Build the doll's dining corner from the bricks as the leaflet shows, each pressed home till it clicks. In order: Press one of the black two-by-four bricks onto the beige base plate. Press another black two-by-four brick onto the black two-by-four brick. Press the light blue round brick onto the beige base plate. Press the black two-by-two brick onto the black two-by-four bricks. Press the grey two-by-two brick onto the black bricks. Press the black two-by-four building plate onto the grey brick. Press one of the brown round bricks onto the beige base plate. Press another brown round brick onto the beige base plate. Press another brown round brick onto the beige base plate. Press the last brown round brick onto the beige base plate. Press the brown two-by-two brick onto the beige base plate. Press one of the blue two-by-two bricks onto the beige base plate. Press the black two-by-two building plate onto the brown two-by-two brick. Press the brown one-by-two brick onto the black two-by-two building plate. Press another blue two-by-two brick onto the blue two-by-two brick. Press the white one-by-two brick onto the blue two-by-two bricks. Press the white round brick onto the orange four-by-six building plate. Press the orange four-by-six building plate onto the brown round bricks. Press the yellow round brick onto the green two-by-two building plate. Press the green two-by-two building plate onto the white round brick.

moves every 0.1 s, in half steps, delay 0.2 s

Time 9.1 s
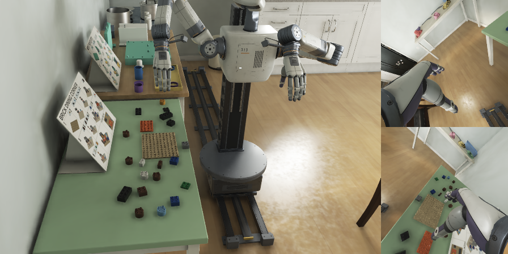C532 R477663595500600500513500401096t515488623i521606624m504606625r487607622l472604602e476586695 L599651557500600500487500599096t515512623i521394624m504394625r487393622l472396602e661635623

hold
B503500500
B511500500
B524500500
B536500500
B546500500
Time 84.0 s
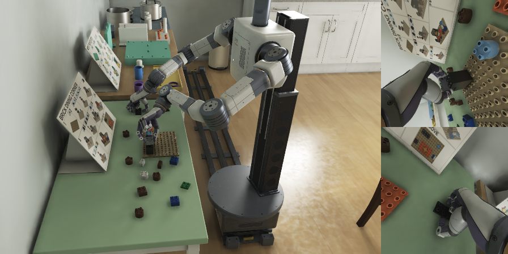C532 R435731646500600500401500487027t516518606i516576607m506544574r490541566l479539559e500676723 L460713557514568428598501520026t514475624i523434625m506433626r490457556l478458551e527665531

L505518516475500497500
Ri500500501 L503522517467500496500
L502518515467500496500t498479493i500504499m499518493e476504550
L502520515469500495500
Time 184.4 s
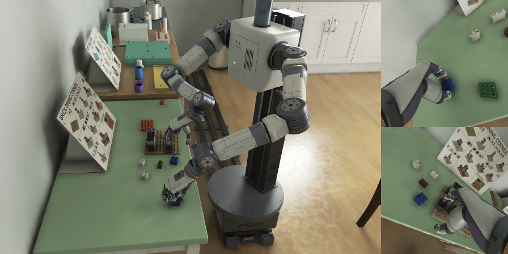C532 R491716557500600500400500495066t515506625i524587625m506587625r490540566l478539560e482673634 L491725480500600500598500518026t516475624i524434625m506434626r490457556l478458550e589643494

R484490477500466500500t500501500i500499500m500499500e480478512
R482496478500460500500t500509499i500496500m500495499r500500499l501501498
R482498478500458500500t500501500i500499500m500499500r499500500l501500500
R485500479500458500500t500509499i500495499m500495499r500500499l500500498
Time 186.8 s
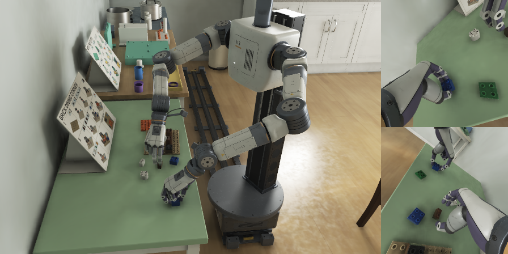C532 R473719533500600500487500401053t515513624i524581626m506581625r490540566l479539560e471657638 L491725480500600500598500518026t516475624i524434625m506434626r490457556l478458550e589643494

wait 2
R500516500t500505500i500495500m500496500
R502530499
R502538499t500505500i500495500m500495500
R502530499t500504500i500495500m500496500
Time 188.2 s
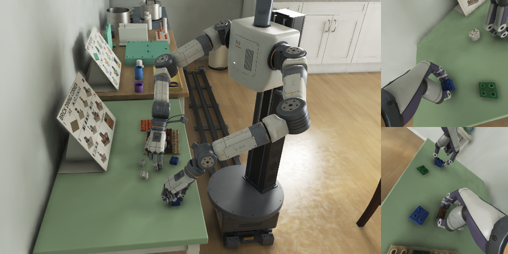C532 R473725532500600500486500401030t515523624i524567626m506570625r490540566l479539560e474661637 L491725480500600500598500518026t516475624i524434625m506434626r490457556l478458550e589643494

Rm501496501
Rt500502500i500498500m500501500
Rt501512498i499494499m499497499r500500498l500500499
Rt501521495i499490497m499493496r500500497l500500497
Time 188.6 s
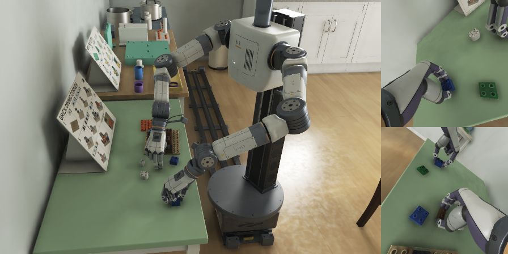C532 R473725532500600500487500401030t515521624i524567626m507566626r490540566l479539560e474661637 L491725480500600500598500518026t516475624i524434625m506434626r490457556l478458550e589643494

Rt502525493i498488496m500489495l501500497
Ri498487496r500500497
Rt502524493i498487496m500488496r500500497l501501497
R501490502
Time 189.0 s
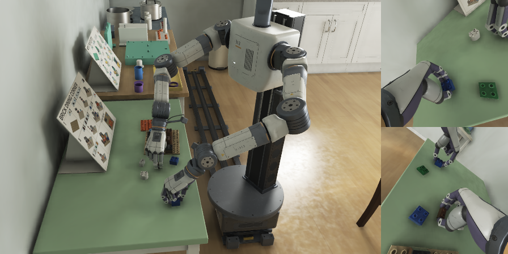C532 R473725532500600500487500401026t515524624i524565625m506566625r490540563l479539557e474661637 L491725480500600500598500518026t516475624i524434625m506434626r490457556l478458550e589643494

R502474508r500500497
R504466514500510500500t502524493i499489497m499487495r500500497l500500498
R504472518500524500500i500498500m499482493l500500498e487488517
R506482517499536498500i500500501m499481492r500501497l500500498e490494515
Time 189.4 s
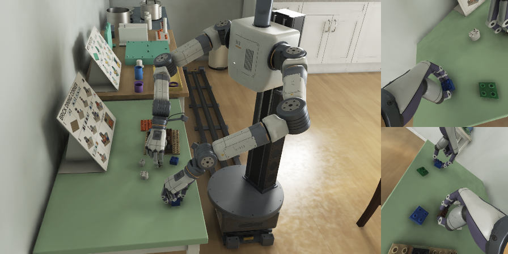C532 R474724533500600500486500401019t516528624i522556623m507568626r490540561l479540555e473660638 L491725480500600500598500518026t516475624i524434625m506434626r490457556l478458550e589643494

R506486517499540498500e496502512
R506488517500542500500l500501498
R506488517500542500500
R506490517500542500500t499519494i500498499r499501499
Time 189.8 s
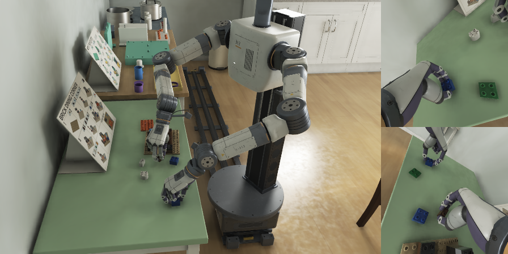C532 R475719537501600500464500407018t517529624i523556624m506568626r490541557l479540552e471659641 L491725480500600500598500518026t516475624i524434625m506434626r490457556l478458550e589643494

R507492519500542500500
R507490519500544500500
R507490519500542500500t498519494i500500499m500480491r500502499l500501500 Lt501476492m500511496
R507492519502542499500e507504489
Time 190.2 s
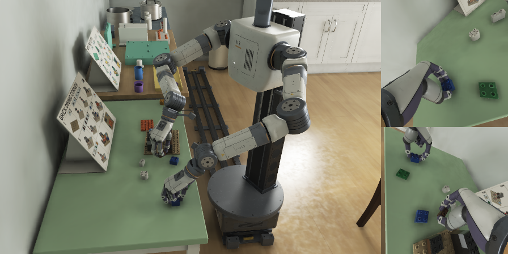C532 R476717540500600499442500418018t517529624i523555623m506568626r490542556l478541551e472662642 L491725480500600500598500518026t516475624i524434625m506434626r490457556l478458550e589643494

R507494519502542499500e508504486
R505492520502542499500e510506485
R507492519500542500500i500500501m499481492e511510484
R507492519500542500500e511508484
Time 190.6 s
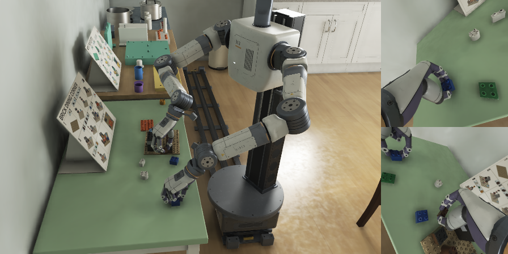C532 R477715543501600499422500438018t516529624i523555623m506568626r490543556l478542551e473663640 L491725480500600500598500518026t515475624i524434625m507433626r490457556l478458550e589643494

R507492519500542500500
R505494520502542499500
R508494521502542499500
R506496522500542500500t497519494m500480491
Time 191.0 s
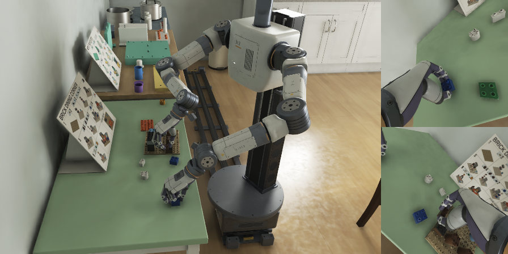C532 R478713548501600499406500465018t516529624i523556624m506568626r490543556l478542551e475665638 L491725480500600500598500518026t515475624i524434625m507433626r490457556l478458550e589643494

R508496521500542500500 Lt503476493
R506502522500534500500
R507514524502518499500
R505516520
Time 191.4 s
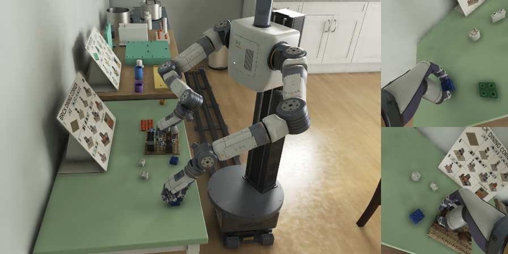C532 R480713552501600498400500493019t515528624i523556624m506568626r490543556l478542551e479668635 L491725480500600500598500518026t515475624i524434625m507433626r490457556l478458550e589643494

R503512512
R502504503500500500500
hold
hold
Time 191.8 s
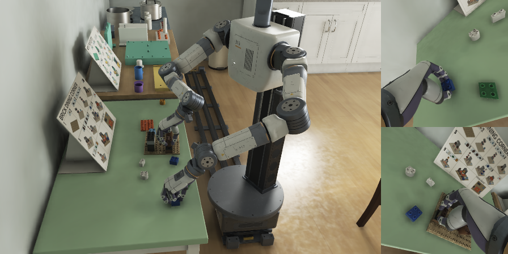C532 R480715555501600499400501497019t515528624i523556624m506568626r490543556l478542551e479670636 L491725480500600500598500518026t515475624i524434625m507434626r490457556l478458550e589643494

hold
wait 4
R502500499499492503500e492490502
R503500498500482507500
R505500497501476509500
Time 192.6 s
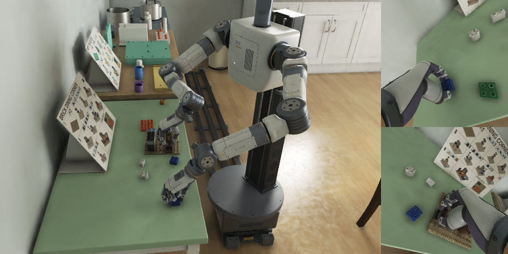C532 R481715555501600499400501498019t515528624i523556624m506568626r490543556l478542551e480670636 L491725480500600500598500518026t515475624i524434625m507434626r490457556l478458550e589643494

R506500499500472507500
R506502499500474507500t500520494i500501500m499480490
R504502500500476507500
R503502498
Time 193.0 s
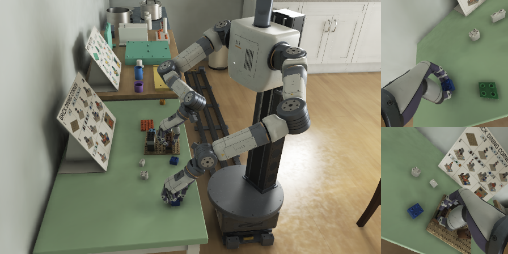C532 R481715555496600499401496484019t515528624i523556624m506568626r490543556l478542551e477668637 L491725480500600500598500518026t515475624i524434625m507434626r490457556l478458550e589643494

Rt500520494i499495498m499482492
hold
R500502500500500500500 Lt504476493i497513496
Ri500499499m499481491
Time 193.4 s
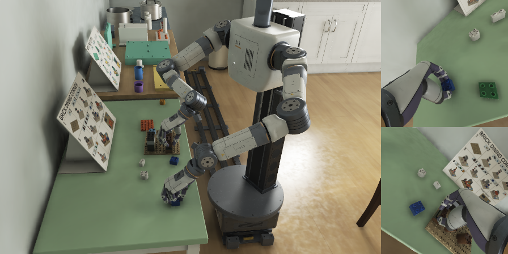C532 R482715554493600498404493473019t515527624i523556624m506567625r490543556l478542551e476668639 L491725480500600500598500518026t515475624i524434625m507434626r490457556l478458550e589643494

R500500500
hold
hold
Rt499521493i500501500
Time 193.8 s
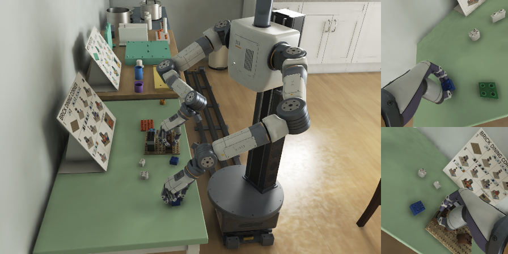C532 R482716554493600498404493473017t515527624i523553622m505567625r490543556l478542551e476668639 L491725480500600500598500518026t517475624i523434625m507434626r490457556l478458550e589643494

Lt501475493
hold
hold
R499500498501492495500
R499498498502486492500
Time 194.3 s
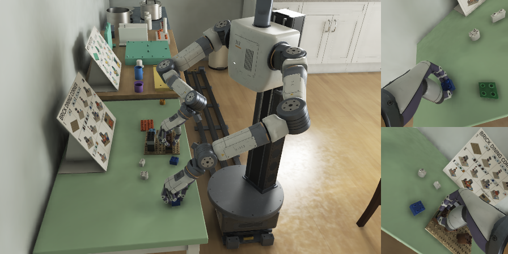C532 R482715554493600498404493473018t515528624i523554622m504567625r490543556l478542551e476668639 L491725480500600500598500518026t517475625i523434625m507434626r490457556l478458550e589643494

R497500499502488492500
R497502499
R499506498
R500506500t498520494i500500501m501482492
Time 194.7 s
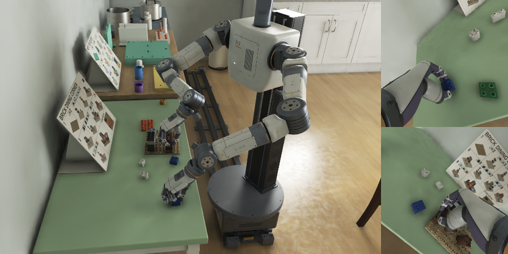C532 R482715554497600499406497467018t515528624i523554622m504567625r490543556l478542551e475667641 L491725480500600500598500518026t516475625i523434625m507434626r490457556l478458550e589643494

R500506500
R500508500
R500510500
R501514502 Lt501476492i499513496m499511496
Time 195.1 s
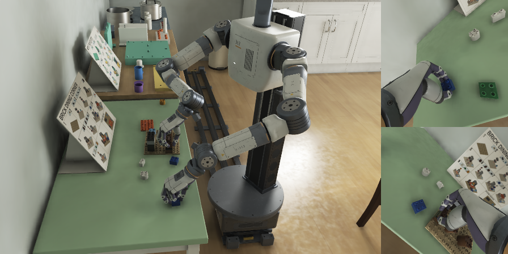C532 R482716554498600499406498467018t515527624i523554623m505567625r490543556l478542551e475668641 L491725480500600500598500518026t516475625i523434625m507434626r490457556l478458550e589643494

R500516500
R500518500
R500518500
hold
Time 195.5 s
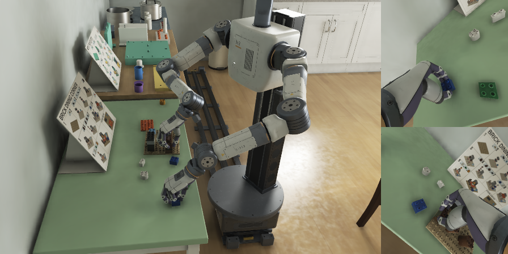C532 R482718554498600498406497467018t515527624i523554623m506567625r490543556l478542551e476668641 L491725480500600500598500518026t516475625i524434625m507434626r490457556l478458550e589643494

R500510500
R500504500
R500502500t497520493m500483493
R500500500
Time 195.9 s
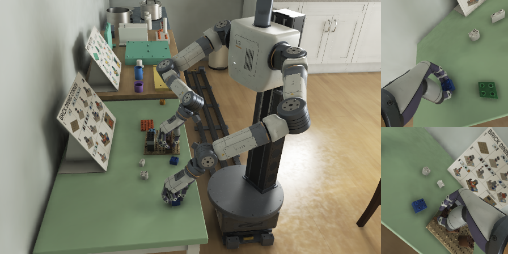C532 R482718554498600498406497467018t515527624i523554623m506567624r490543556l478542551e476669641 L491725480500600500598500518026t516475624i524434625m507434626r490457556l478458550e589643495

hold
Rm500482492
hold
hold
hold
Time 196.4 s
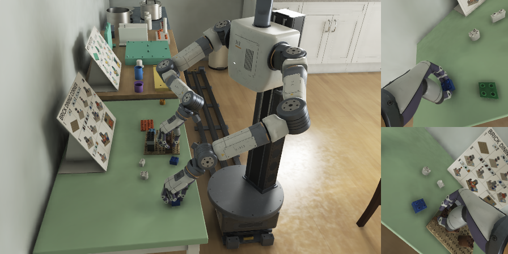C532 R482718554498600499406497467018t515527624i523554623m506567624r490543556l478542551e476669641 L491725480500600500598500518026t516475624i524434625m507434626r490457556l478458550e589643494

hold
Rt498511498m499491497
R500498500t500501500m500499500
Rt500498500i500502500m500502500
Rt500496500i500505501m501504500
Rt499490500i501517502m500510500r500499502l500499501
Rt499486500i501524502m500516500r500496504l501498505
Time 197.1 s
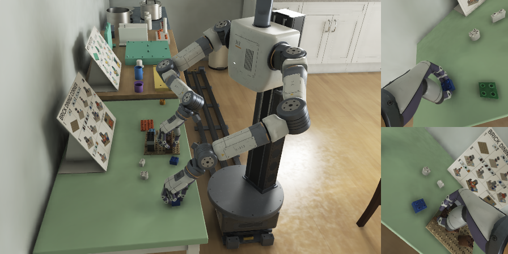C532 R482718554498600499406498467021t516525624i523555623m506568625r490543556l478542551e476669641 L491725480500600500598500518026t516475624i524434625m507434626r490457556l478458550e589643494

Rt500490500m500510500r500499505l500499503
Rm500503500r500499503l501498506
Rr500501504 Lt500476492i498512496
Rr500500504
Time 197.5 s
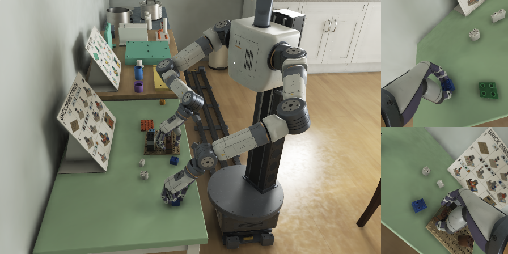C532 R482718554498600499406498467052t515513624i524577625m506582625r490541559l478540554e476669641 L491725480500600500598500518026t516475624i524434625m507434626r490457556l478458550e589643494

Rt500501500i500501500l500500502
Rr500500502
Rr500500502l500500501 L499488503
L498468508
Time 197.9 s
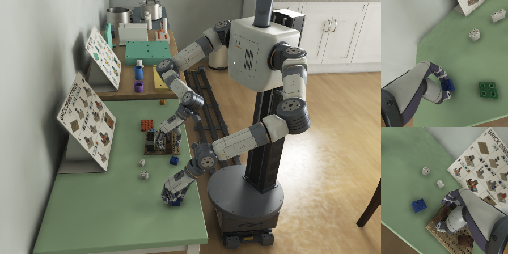C532 R482717554498600499406497467053t515512624i524580625m506581625r490541564l479539558e476669641 L491725480500600500598500518026t514475624i523434625m507434626r490457556l478458550e589643494

R500486500r500499501e495488499 L495452531501502502500
R500466500500498500500e489478497 L494450567
R489442509500492500500 L491458597502504499500
R471426525500480500500 L490470614t503476493
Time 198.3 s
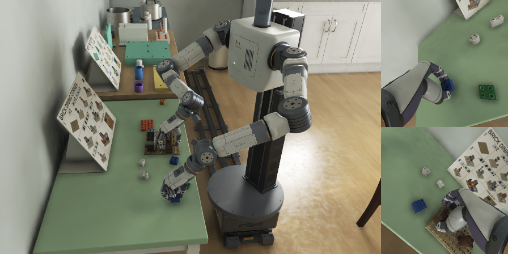C532 R482717554498600499406498467053t515513624i524581625m506581625r490541566l478539559e476668641 L490720482500600500598500517026t514475624i523434625m507434626r490457556l478458550e590641494

R446430547500472500500 L487480618e485490502
R426452564502468499500 L487484620500502500500e477498505
R415478573502468499500 L487484620500504500500e469502507
R410492576501468497500 L487486618e467506508
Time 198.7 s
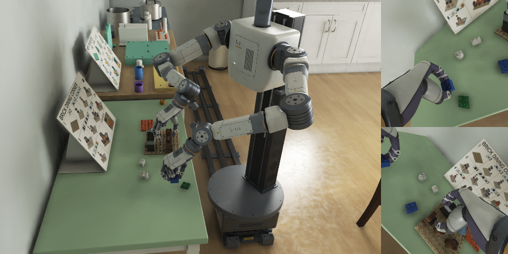C532 R477705558498600498410497457053t515513624i524581625m506581625r490540566l478539559e470661648 L489714501500600500599500516026t514475624i523434625m507434626r490457556l478458550e590637493

R411500577501466497500 L487486618503504501500e458504512
R410500578500466500500 L487486618
R410500578500468500500 L488484619
R409500577500468500500e504464596 L488484619502502499500
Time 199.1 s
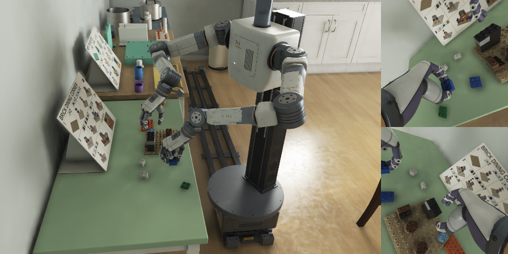C532 R463702570499600499419499441053t515513624i524581625m506581625r490540566l478539559e464655671 L487711521500600500599500514026t515475624i523434625m507434626r490457556l478458550e584638495

R409502577502468499500 L488486619502504499500
R409500577502468499500 L487486618
R415502575502468499500 L488486619500504500500e426512540
R421500567500472500500 L487484618e424506544
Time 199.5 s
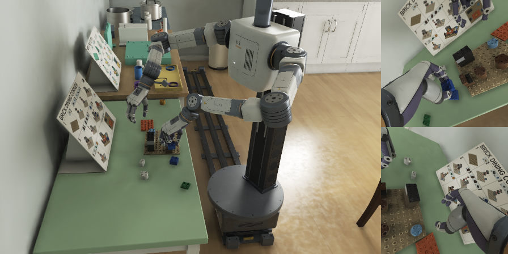C532 R443702587499600500436499423053t515513624i524581625m506581625r490540566l478539559e464649690 L484708547500600501599500512026t515475624i523434625m507434626r490457556l478458550e573640499

R443500549498480501500 L487484618500504500500e424504549
R471500525 L489486617e424506556
R493500507500496500500 L487492618500504500500
L490506614
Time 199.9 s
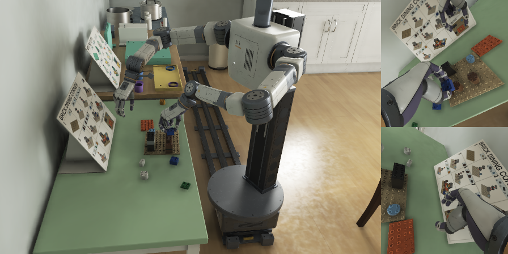C532 R429702599500600500450500413053t515513624i524581625m506581625r490540566l478539559e466645699 L482705567500600501599500510026t515475624i523434625m507434626r490457556l478458550e559642507

L490534600
L492568575502502499500e463550558
L495586543e483550538
L499578517501502502500e497542523
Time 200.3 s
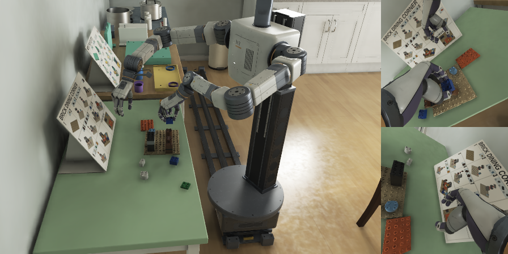C532 R427702601500600500453500412053t515513624i524581625m506581625r490540566l478539559e466645700 L479706591500600501600500508026t515475624i523434625m507434626r490457556l478458550e545646520

L500552504
L500524500
hold
hold
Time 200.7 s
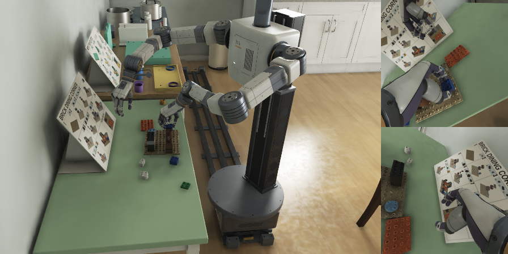C532 R427702601500600500453500412053t515513624i524581625m506581625r490540566l478539559e466645700 L479720597500600502600500507026t515475624i523434625m507434626r490457556l478458550e543654526

L502500499
hold
R500500500 Lt503475493i499511497m499512495
hold
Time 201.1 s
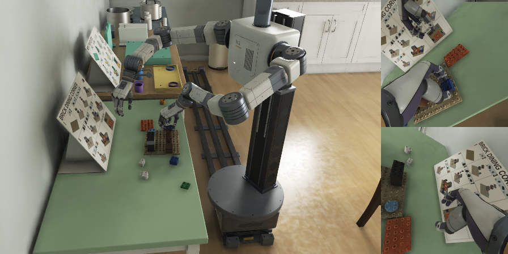C532 R427702601500600500453500412053t515513624i524581625m506581625r490540566l478539559e466645700 L479721597499600502600500507026t515475624i523434625m507434626r490457556l478458550e543655526

hold
hold
hold
hold
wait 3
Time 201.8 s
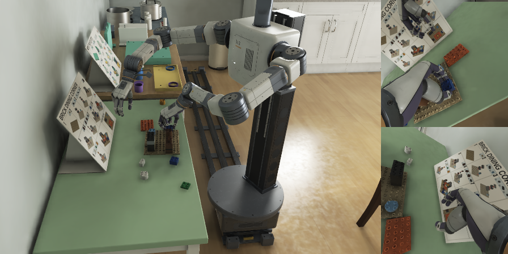C532 R427702601500600500453500412053t515513624i524581625m506581625r490540566l478539559e466645700 L479721597499600502600500507026t515475625i524434625m506434626r490457556l478458550e543655526

L497500502499502498500
L495502503497502499500
hold
L498504501497500499500
L500506500
L500506500
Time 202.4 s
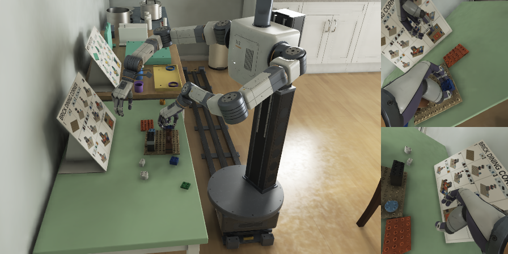C532 R427702601500600500453500412053t515513624i524581625m506581625r490540566l478539559e466645700 L478721597500600501600500506026t515475625i524434625m506434626r490457556l478458550e543654527

L501508502
L500508500
L500512500
L500514500
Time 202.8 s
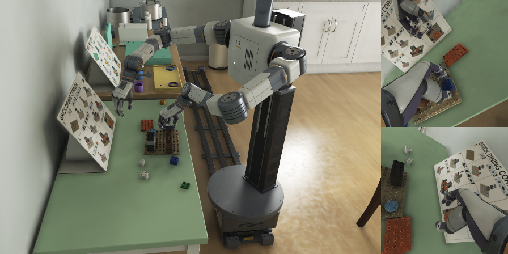C532 R427702601500600500453500412053t515513624i524581625m506581625r490540566l478539559e466645700 L478722597500600500600500506026t515475625i524434625m506434626r490457556l478458550e542655527

L500522500
L502526499
L501524497
L502520499
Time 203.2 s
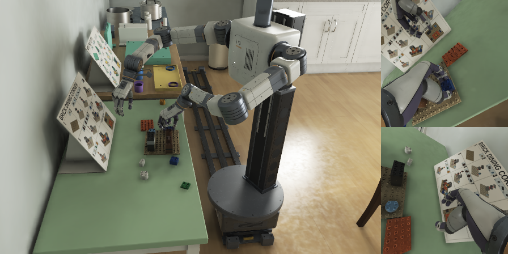C532 R428702601500600500453500412053t515513624i524581625m506581625r490540566l478539559e466645700 L478723598500600500600500506026t515475625i524434625m506434625r490457556l478458550e543656528

L502514499
L502506499
L502502499
L502500499
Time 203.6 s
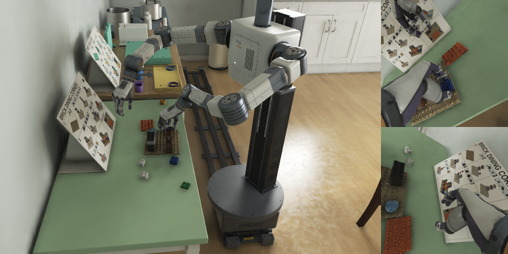C532 R428702601500600500453500412053t515513624i524581625m506581625r490540566l478539559e466645700 L478724597499600500600501506026t515475625i523435625m506435625r490457556l478458550e543657528

L502500499
hold
L500500500
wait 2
Lt501487497i499506499m500506498
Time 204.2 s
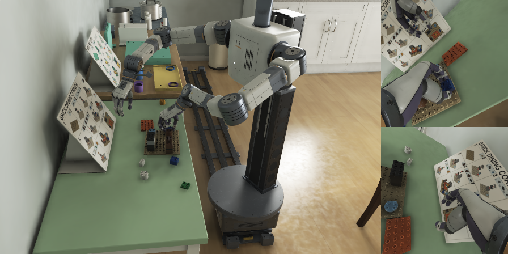C532 R427702601500600500453500412053t515513624i524581625m506581625r490540566l478539559e466645700 L478724597500600500600500506028t515476625i524434626m506434625r490457556l478458550e543656527

Lt500499500i500500501m500501500
Lt500502500i500498500m500498500
Lt500504500i500496500m500496500
Lt500509499i500489499m500489499r500501502l500501501
L500500500t500512499i500487500m500486500r501504503l501502505
Lt500508500m500490500r500501505l500501504
Lt500503500r500501504l501502504
Lr500500506l500501504
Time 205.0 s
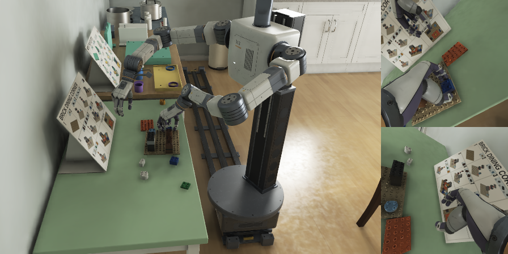C532 R427702601500600500453500412053t515513624i524581625m506581625r490540566l478539559e466645700 L478724597500600500600500506046t515485624i524424625m506424625r490458557l478459552e543656527

Ll501501504
Lr500500504
hold
Ll500500501
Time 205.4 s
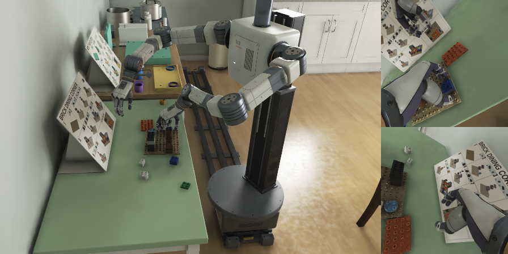C532 R427702601500600500453500412053t515513624i524581625m506581625r490540566l478539559e466645700 L478724597500600500600500506054t515488624i524419626m506419625r490460564l478461558e543656527

L500498500r500500501
L501486497
L501462495500502500500e497472488
L504442472500506500500e508454467
L509436438500512500500e533444438
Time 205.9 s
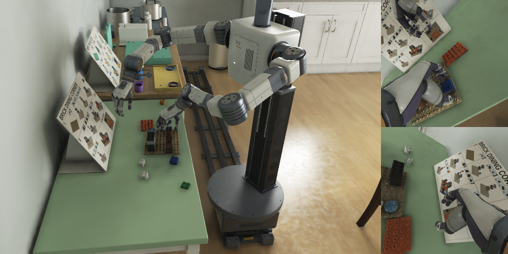C532 R427702601500600500453500412053t515513624i524581625m506581625r490540566l478539559e466645700 L478723597500600500600500506054t515488624i524419626m506419625r490460566l478461559e543656527

L514448405500516500500e559446417
L518466384500518500500e576454414
L520482375502518499500e585460420
L521490373502518499500e591460426
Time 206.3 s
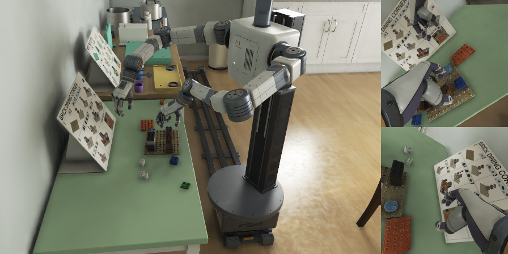C532 R427702601500600500453500412053t515513624i524581625m506581625r490540566l478539559e466645700 L480712587500600500600500500054t515488624i524419626m506419625r490460566l478461559e548647517

L522494374500518500500e590458436
L520494375500518500500
L519504378500518500500
L518522384500520500500
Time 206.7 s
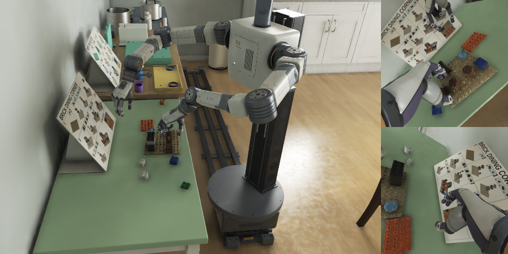C532 R427702601500600500453500412053t515513624i524581625m506581625r490540566l478539559e466645700 L483709567500600500599500489054t515488624i524419626m506419625r490460566l478461559e565639503

L515544409500516500500
L507554446
L503548482500504500500
L501528497
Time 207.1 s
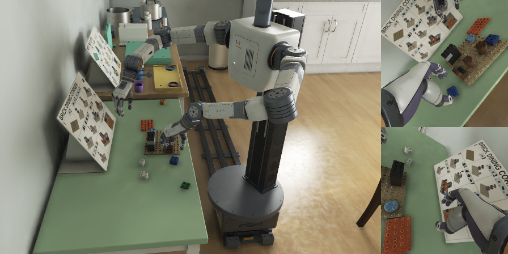C532 R427702601500600500453500412053t515513624i524581625m506581625r490540566l478539559e466645700 L487713542500600500597500476054t515488624i524419626m506419625r490460566l478461559e578635497

hold
hold
hold
hold
